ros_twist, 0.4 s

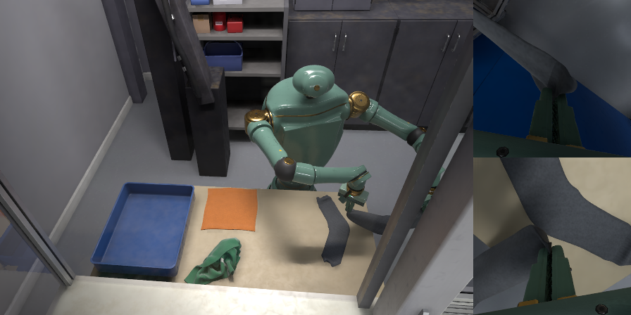R 450 64 119, -1 0 -100, -75 -66 1, 3. L 568 355 127, 26 6 -96, -12 99 3, 3. Base. Camera 1265 -590 1334, -71 15 -68, 24 97 -4

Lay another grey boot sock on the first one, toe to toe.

right_twist: {linear: {x: 0.000, y: 0.000, z: 0.000}, angular: {x: 0.00, y: 0.00, z: 0.00}}
right_gripper: {position: 0.003}
left_twist: {linear: {x: 0.000, y: 0.000, z: 0.000}, angular: {x: 0.00, y: 0.00, z: 0.00}}
left_gripper: {position: 0.005}
cmd_vel: {linear: {x: -0.035, y: -0.001}, angular: {z: 0.389}}
